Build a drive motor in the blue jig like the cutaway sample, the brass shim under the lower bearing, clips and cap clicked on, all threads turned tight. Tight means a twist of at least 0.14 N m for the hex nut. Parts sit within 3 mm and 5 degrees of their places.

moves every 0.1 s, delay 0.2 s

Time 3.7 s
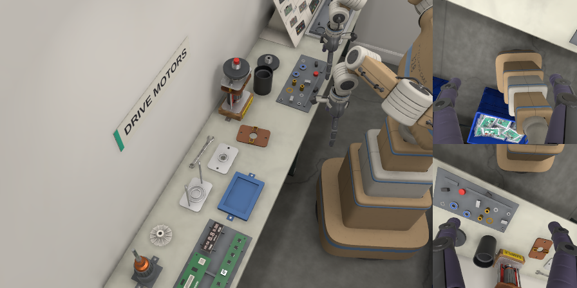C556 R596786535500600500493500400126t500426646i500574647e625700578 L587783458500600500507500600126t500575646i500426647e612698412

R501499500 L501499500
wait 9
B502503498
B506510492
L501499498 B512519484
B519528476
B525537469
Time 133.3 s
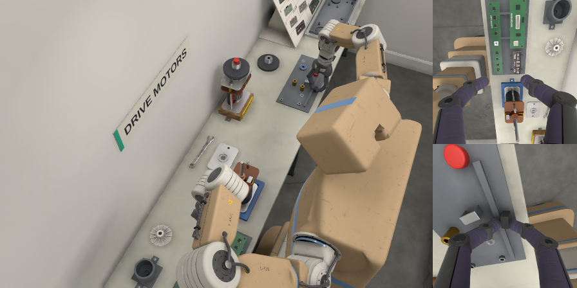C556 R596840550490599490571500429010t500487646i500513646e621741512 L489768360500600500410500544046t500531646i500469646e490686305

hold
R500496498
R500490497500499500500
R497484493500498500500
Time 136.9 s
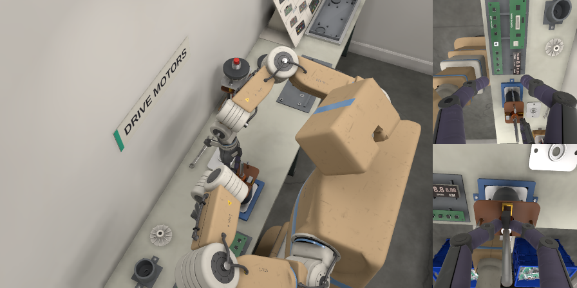C556 R505800426513599494543500590009t500488646i500514646e539712460 L489768360500600500410500544046t500531646i500469646e490686305

hold
R502499502
R503500502
hold
R502499501
hold
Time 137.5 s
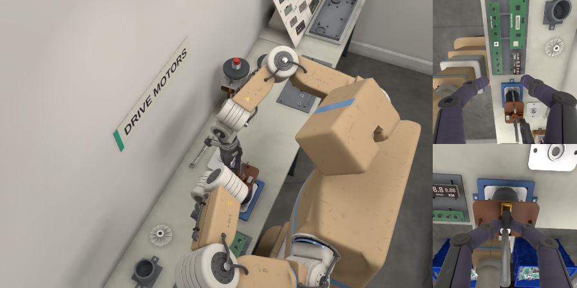C556 R505800426513599494543500590009t500488646i500514646e539712461 L489768360500600500410500544046t500531646i500469646e490686305

hold
R502503502494501503500
R503506502489503505500
R503508503490503505500
R503507502493502503500
R503506499
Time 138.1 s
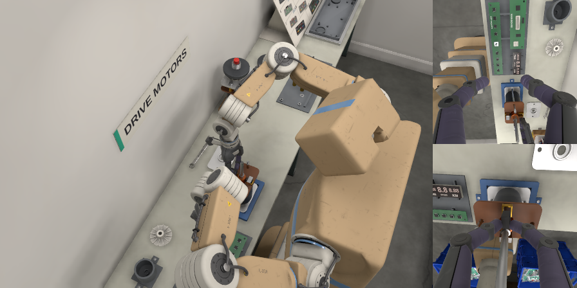C556 R505802427508598484546510588009t500488646i500514646e541715471 L489768360500600500410500544046t500531646i500469646e490686305

R503504499
R503504498
R503504499
R502505500
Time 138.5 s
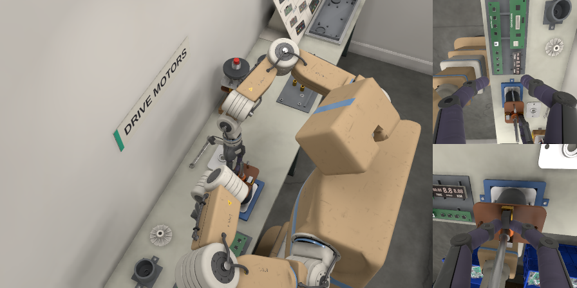C556 R506805427506598480546515587009t500488646i500514646e542718473 L489768360500600500410500544046t500531646i500469646e490686305

R502505500
R502503500
hold
hold
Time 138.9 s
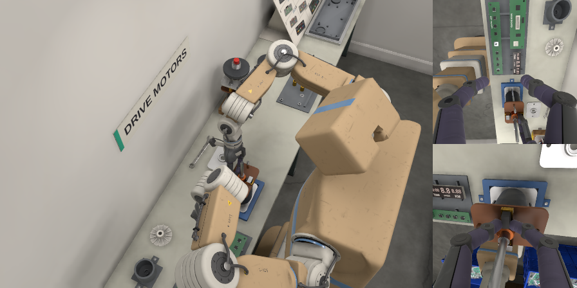C556 R506808426506598480546515587009t500488646i500514646e542719473 L489768360500600500410500544046t500531646i500469646e490686305

Rt500502499i500495498
Rt500501500i500498500
Rt500499500i500501500
Rt500497500i500503500
Rt500495500i500505500
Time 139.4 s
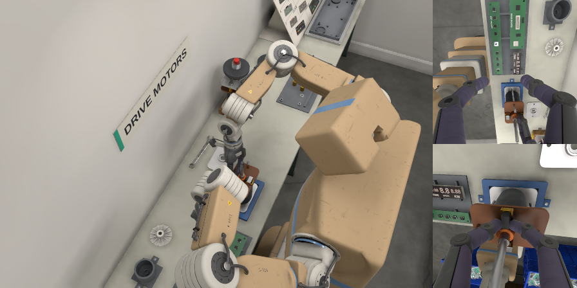C556 R506808426506598480546515587010t500488646i500514647e542719473 L489768360500600500410500544046t500531646i500469646e490686305

Rt500486500i500512500
Rt500489500i500509500
hold
hold
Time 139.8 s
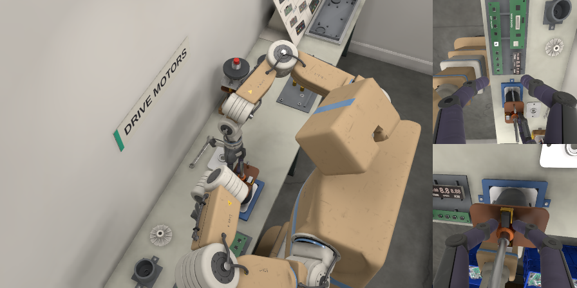C556 R506808426506598480546515587030t500476646i500523647e542719473 L489768360500600500410500544046t500531646i500469646e490686305

hold
R501498501
R501492501
R502486503500501500500
R505487512500502500500
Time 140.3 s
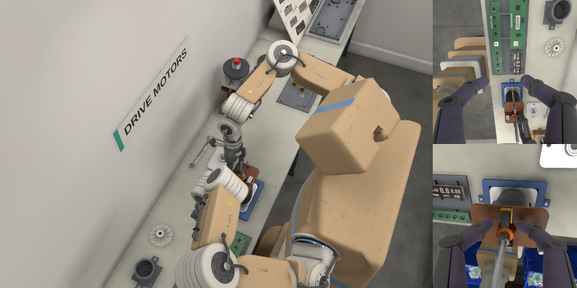C556 R506807427506598480546515587034t500474646i500525647e542719473 L489768360500600500410500544046t500531646i500469646e490686305

R508492524500504500500
R514495539501507500500
R520497551501511500500
R527499558501514499500
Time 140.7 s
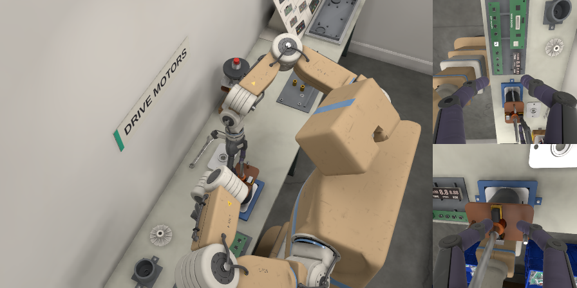C556 R510803439504598481553514584034t500474646i500525647e547716481 L489768360500600500410500544046t500531646i500469646e490686305

R532501560501516498500
R535502559502518498500e544501537
R536504557502519498500e547501533
R536506556502520498500
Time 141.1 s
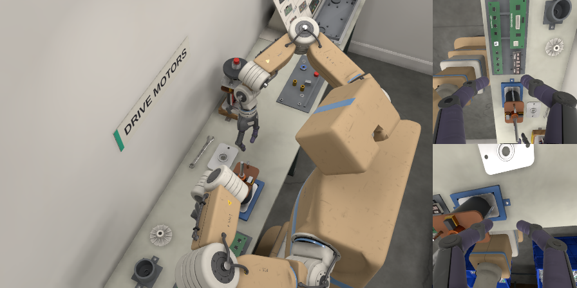C556 R521804461502598481570512571034t500474646i500525647e565717499 L489768360500600500410500544046t500531646i500469646e490686305

R538507556502521498500
R539508555502522498500
R540509555502523497500
R540510554502523497500
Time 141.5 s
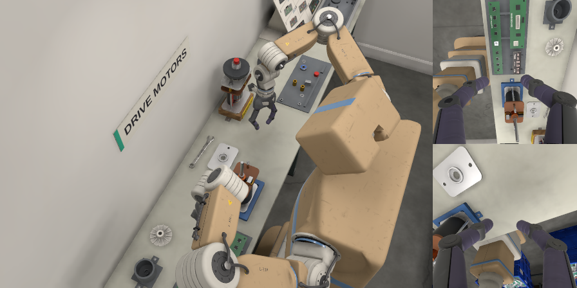C556 R539808487498599483590509543034t500474646i500525647e587720510 L489768360500600500410500544046t500531646i500469646e490686305

R539510552502522497500
R539511553501522497500
R539512553501521497500
R540513554501521497500
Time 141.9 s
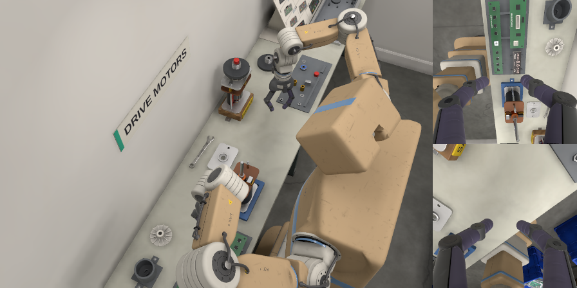C556 R553812507497599484599506516034t500474646i500525647e606727513 L489768360500600500410500544046t500531646i500469646e490686305

R539513553501520498500e517507498
R538515554501518498500
R536516554502516498500
R535517554502514498500
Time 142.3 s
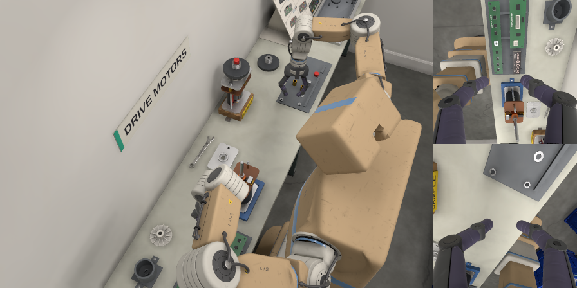C556 R570818529495599485599503487034t500474646i500525647e616731513 L489768360500600500410500544046t500531646i500469646e490686305

R534519554501512498500
R529519548501507499500e460520502
R524519542502503499500
R517516532
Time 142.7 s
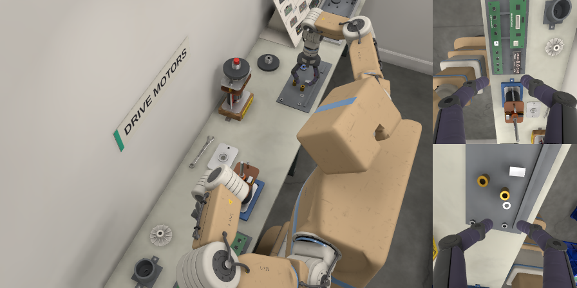C556 R585827551495599485595500470034t500474646i500525647e606736514 L489768360500600500410500544046t500531646i500469646e490686305

R509511522
R503505511
hold
hold
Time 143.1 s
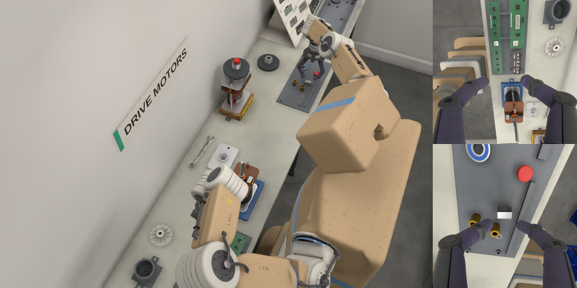C556 R590833561496599486595499469034t500474646i500525647e594748512 L489768360500600500410500544046t500531646i500469646e490686305

hold
hold
hold
R500498497
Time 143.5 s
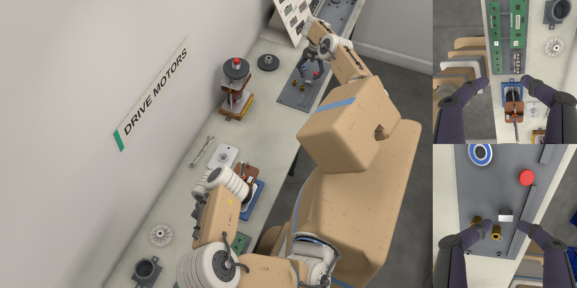C556 R590833562496599486595500470034t500474646i500525647e594748512 L489768360500600500410500544046t500531646i500469646e490686305

R499497495
hold
hold
R500498497
hold
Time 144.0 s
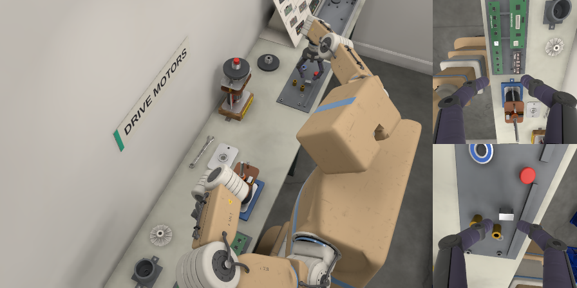C556 R590833561496599486595500470034t500474646i500525647e594748512 L489768360500600500410500544046t500531646i500469646e490686305

hold
R501503498
R501511497
R501515497
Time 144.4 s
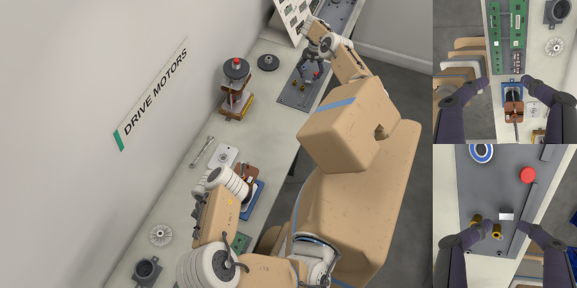C556 R589833561496599486595500470034t500474646i500525647e594748512 L489768360500600500410500544046t500531646i500469646e490686305

R500514498501500501500
R500509498
hold
hold
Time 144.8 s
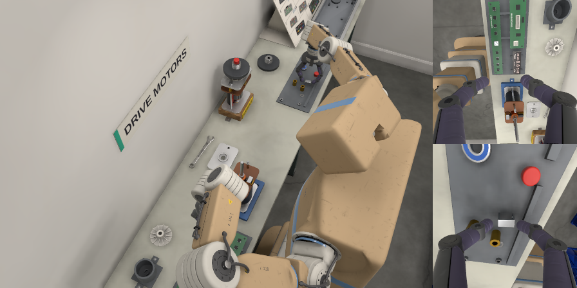C556 R589840561495599487595501470034t500474646i500525647e594752512 L489768360500600500410500544046t500531646i500469646e490686305

hold
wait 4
R501498498t500506500i500495500
hold
Rt500506500
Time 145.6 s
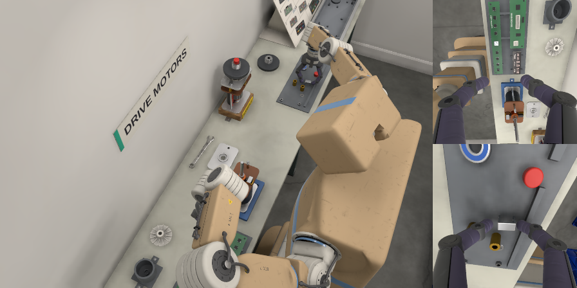C556 R589840561495599487595501470033t500475646i500524646e595752512 L489768360500600500410500544046t500531646i500469646e490686305

Rt500506500i500495500
Rt500503500i500498500
Rt500510496i500485495
Rt500523488i500465482
Rt500534479i500451466
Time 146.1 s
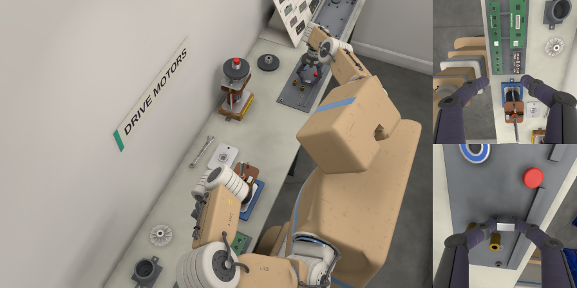C556 R589840561495599487595501470023t500481647i500521647e595752512 L489768360500600500410500544046t500531646i500469646e490686305

R501497498t500534479i500451465
Ri500450465
R501494497
R500485496
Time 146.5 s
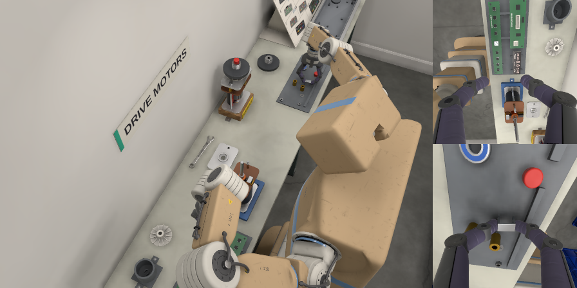C556 R590840561495599487595501470019t500484645i500520646e595752512 L489768360500600500410500544046t500531646i500469646e490686305

R497475493
R492467481500501500500
R486463466499501499500
R480459455499499499500
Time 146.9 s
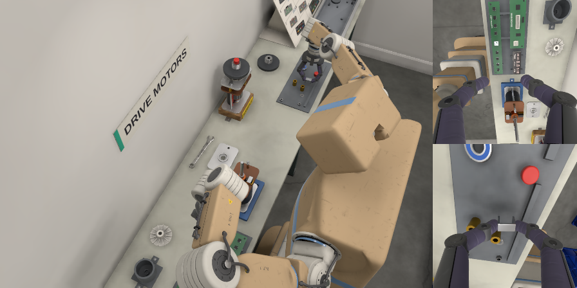C556 R588832558495599488595501468019t500484645i500520646e599743514 L489768360500600500410500544046t500531646i500469646e490686305

R477459449500496500500
R474463447500490500500
R472468445499484500500
R472471443498478500500
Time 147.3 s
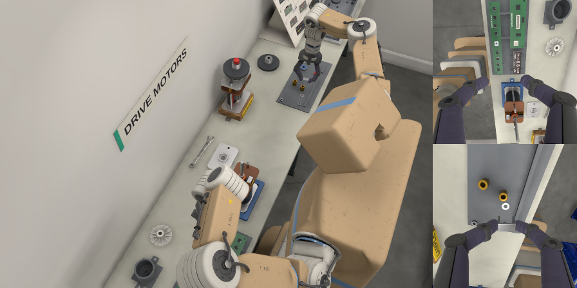C556 R580818542495599488596501472019t500484645i500520646e618734513 L489768360500600500410500544046t500531646i500469646e490686305

R473473442498474500500
R474476442498470499500
R473477441499467499500e471474499
R471478440499466500500e465472497
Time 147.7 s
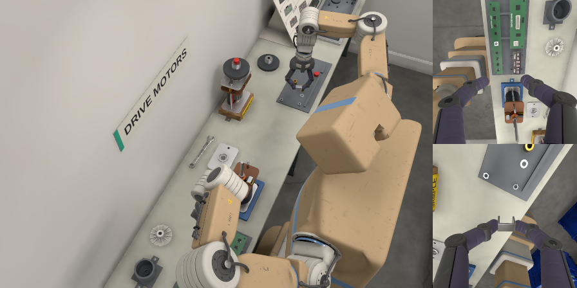C556 R567805517501599487599500511019t500484645i500520646e616725513 L489768360500600500410500544046t500531646i500469646e490686305

R471478439498466500500e459472494
R471479439498466499500e454470490
R472480439498466499500e449470484
R472480438498468500500e448472479
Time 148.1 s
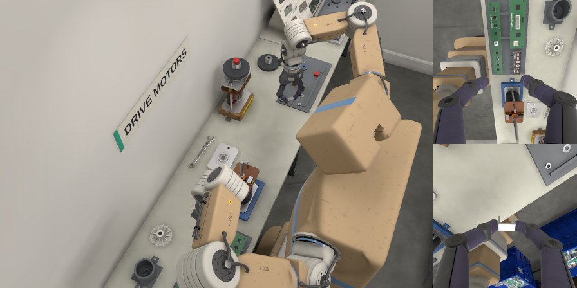C556 R555797494507599490583500556019t500484645i500520646e600714510 L489768360500600500410500544046t500531646i500469646e490686305

R472481438498471500500e449475475
R472481440498475500500e450478470
R473480440498481499500e453480466
R473478440498489499500
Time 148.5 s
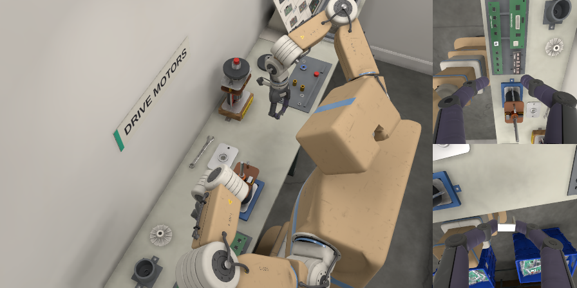C556 R544790473511599494556499583019t500484645i500520646e579702500 L489768360500600500410500544046t500531646i500469646e490686305

R472477441499495500500t500532481i500450464
R473476442
R474476445
R477478451
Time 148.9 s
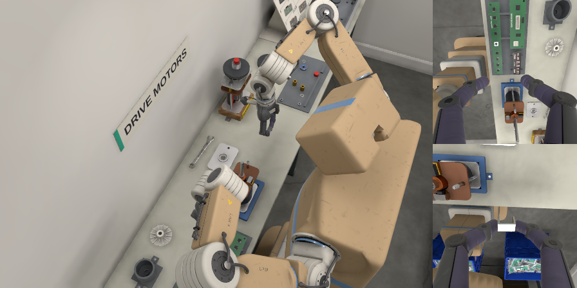C556 R532781449512599495543499590019t500484645i500520646e563695484 L489768360500600500410500544046t500531646i500469646e490686305

R481481459
R486486470
R491491480
R497496491
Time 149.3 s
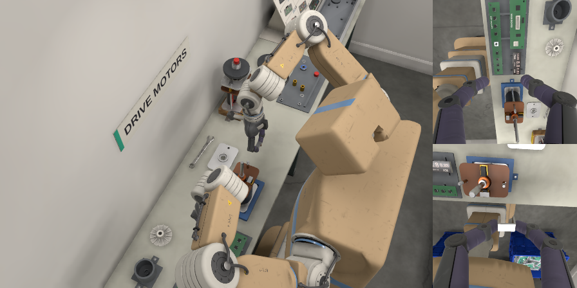C556 R522773430513599494543500590019t500484645i500520646e554691468 L489768360500600500410500544046t500531646i500469646e490686305

hold
hold
hold
hold
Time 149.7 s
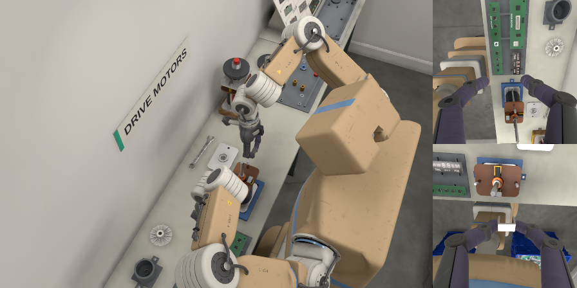C556 R520771426512599494543500590019t500484645i500520646e553691466 L489768360500600500410500544046t500531646i500469646e490686305

hold
R502499502
R502500503
hold
hold
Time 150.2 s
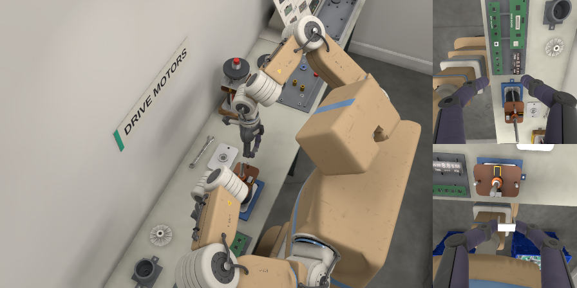C556 R520771427512599494543500590019t500484645i500520646e554691466 L489768360500600500410500544046t500531646i500469646e490686305

hold
B502501500
B509504500
B519508500
B527512500
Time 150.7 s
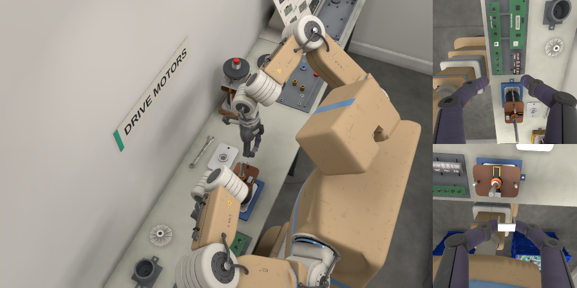C556 R519771427512599494543500590019t500484645i500520646e552691466 L488768360500600500410500544046t500531646i500469646e489686305

B530513500
B525511500
B516507500
hold
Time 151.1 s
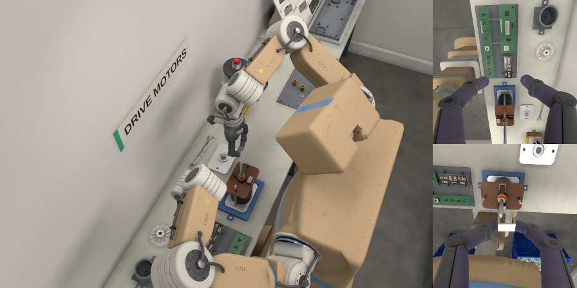C556 R505772428513599494543500590019t500484645i500520646e540691467 L474768361501600500410501544046t500531646i500469646e477686306

Rt500532482i500450463
hold
hold
hold
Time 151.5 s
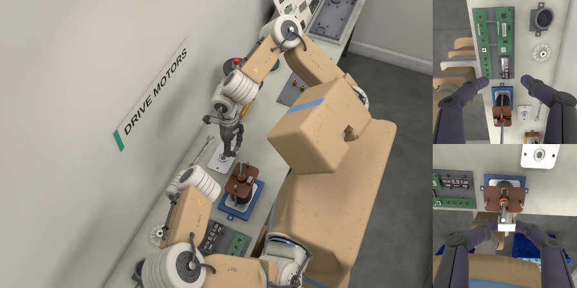C556 R506771427512599494543500590019t500484645i500519646e539691467 L474768361500600500410500544046t500531646i500469646e475686306

hold
hold
hold
R502511500
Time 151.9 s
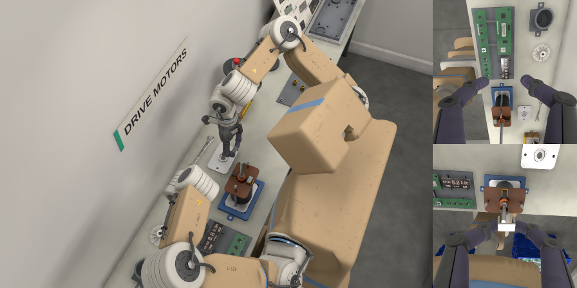C556 R505772427512599494543500590019t500484645i500519646e538691467 L473768361500600500410500544046t500531646i500469646e475686306

R501524500
R501537500
R501545500
R502545500
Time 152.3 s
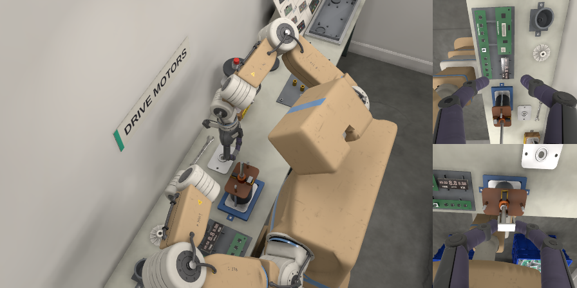C556 R505781427513599494543500590019t500484645i500519646e535696469 L473768361500600500410500544046t500531646i500469646e475686306

R502540499
R502529499
R502520500
R501509501
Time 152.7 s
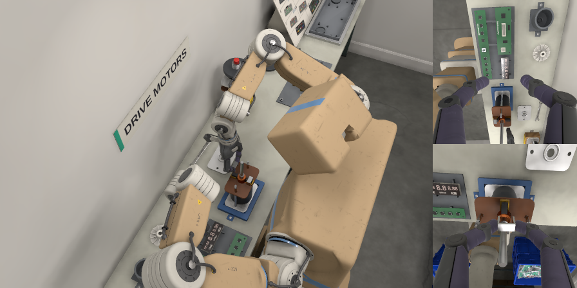C556 R505798427513599494543500590019t500484645i500519646e529707470 L473768361500600500410500544046t500531646i500469646e475686306

R501502500
hold
hold
R499506500500503500500
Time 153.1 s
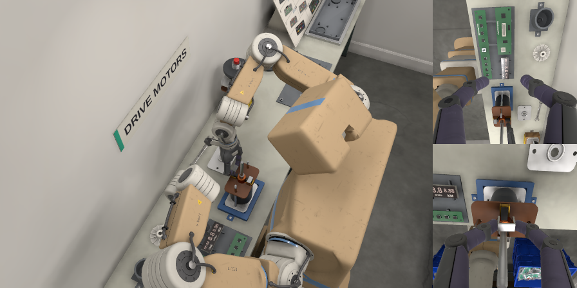C556 R505801427512599494543500590019t500484645i500519646e528709470 L473768361500600500410500544046t500531646i500469646e475686306

R497513500500505500500
R498514500500504500500
R501510500
R502508500
